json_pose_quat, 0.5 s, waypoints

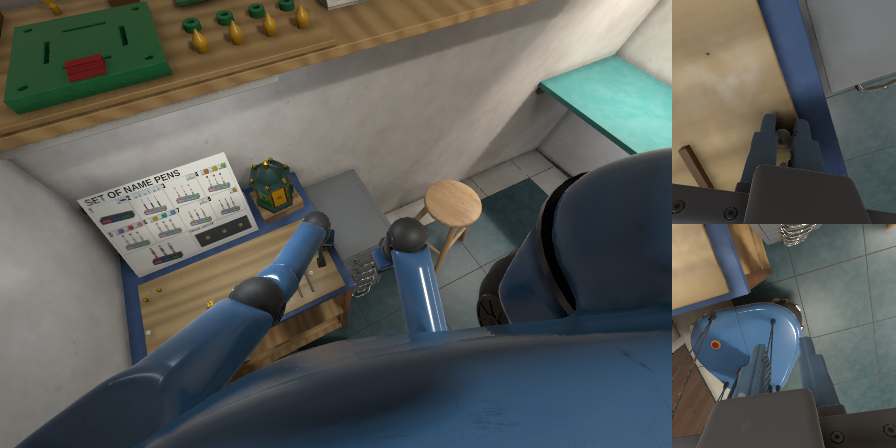R 312 -250 199, 10 0 -100, 0 -100 0, 28. L 514 -128 24, 16 -7 -98, -42 -91 0, 16. Base. Camera 92 -23 927, 47 -18 -87, -35 -94 0
{"right": {"position": [0.312, -0.250, 0.199], "rotation": [0.000, -0.999, 0.001, -0.049], "gripper": 0.028}, "left": {"position": [0.514, -0.128, 0.024], "rotation": [0.017, 0.973, -0.212, 0.086], "gripper": 0.016}, "base": [0.000, 0.000, 0.000]}

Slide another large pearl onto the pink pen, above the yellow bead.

{"left": {"position": [0.513, -0.126, 0.038], "gripper": 0.012}}
